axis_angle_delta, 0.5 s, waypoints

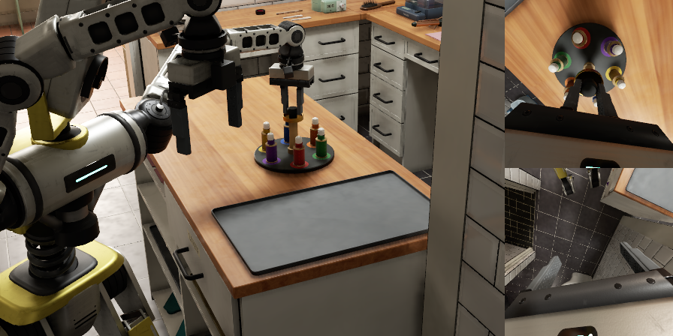R 404 5 432, 0 0 -100, 0 100 0, 110. L 36 762 143, 0 0 -100, -96 -27 -1, 28. Base. Camera 1071 -747 848, -56 71 -43, 80 60 -5

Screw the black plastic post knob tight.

left position: 0.0 0.0 0.0; rotation: 0.00 0.00 -1.00 11.7; gripper: 2.0
base: 0.0 0.0 0.0
